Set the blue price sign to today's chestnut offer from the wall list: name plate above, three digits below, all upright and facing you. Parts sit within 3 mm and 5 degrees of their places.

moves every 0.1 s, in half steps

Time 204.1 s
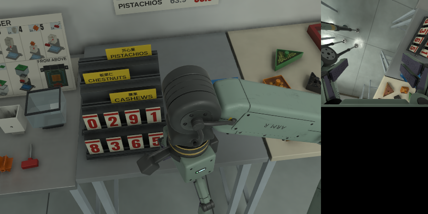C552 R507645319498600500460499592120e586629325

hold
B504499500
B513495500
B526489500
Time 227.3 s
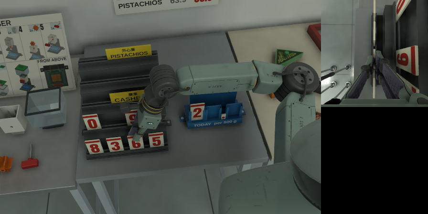C552 R473712393461592496491500600004e586671401

R500500500
hold
hold
R500488500
R500472500
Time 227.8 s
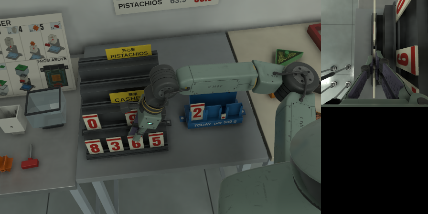C552 R473711393461592496491500600004e586670401

R500444500
R500422500
R502406500
R508398503
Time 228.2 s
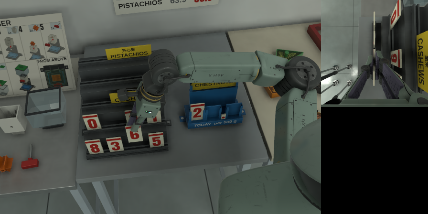C552 R473696393461592497491500600004e585663400

R521400508
R538406515
R557420524
R574434531
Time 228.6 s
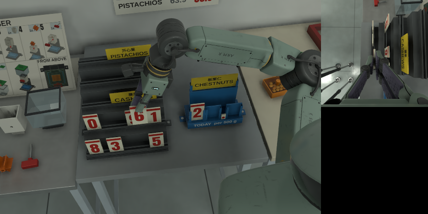C552 R481676396461592497491500600004e588655397

R585456535
R595472537
R599490537
R601500540e565534477
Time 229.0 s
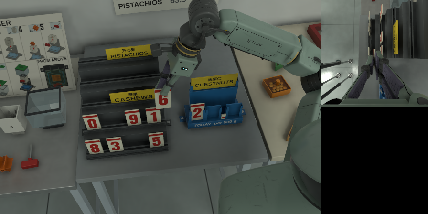C552 R500670403460592497491500600004e602658392

R599510539
R599518539
R599526539e568524459
R593530536e565510452
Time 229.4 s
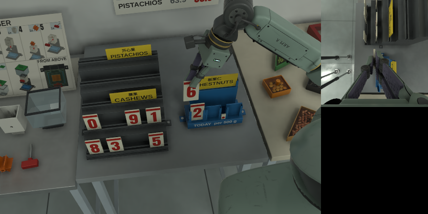C552 R520673411460592496491500600004e616665386

R588536533
R576538529
R551534521
R527524511
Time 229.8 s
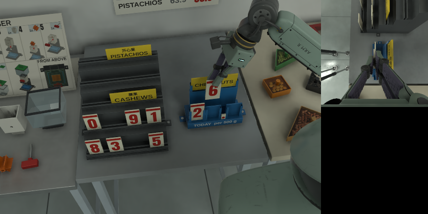C552 R536680417460592496491500600004e625671379

R510514504
hold
hold
hold
hold
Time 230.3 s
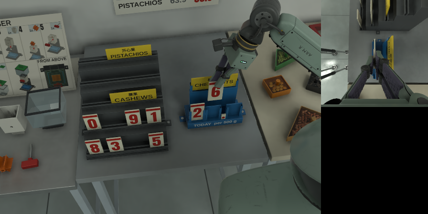C552 R537682418461592497491500600004e626672378

R500520500
R500540500
R500544502
R500536500
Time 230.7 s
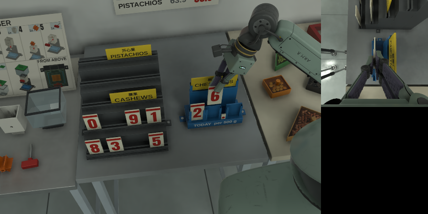C552 R537688418461592497491500600004e627676377

R500526500
R500520500
R500520502
R500522502
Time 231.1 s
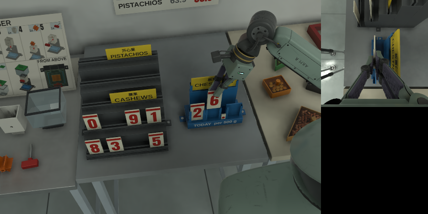C552 R537693418461592497491500600004e628679377

R500530500
R500542500
R500548500
R500544500
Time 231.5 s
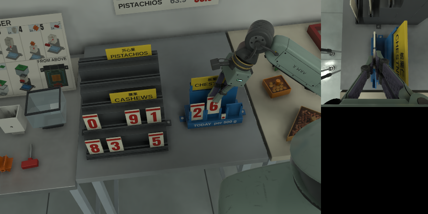C552 R537701418461592497491500600004e629684376

R500532500
R500522500
R500512500
hold
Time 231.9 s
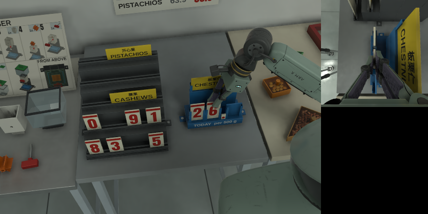C552 R537706418461592497491500600004e630687375

hold
hold
R500498500500500500518
hold
R500500500
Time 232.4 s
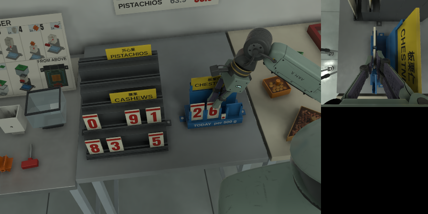C552 R537706418461592497491500600012e630687375

hold
hold
hold
hold
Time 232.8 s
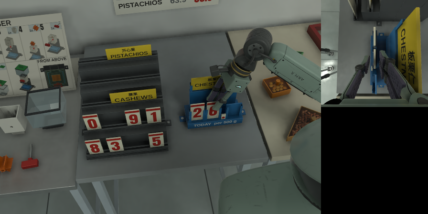C552 R537706418461592497491500600024e630687375

hold
R500486500
R500470500
R500444500
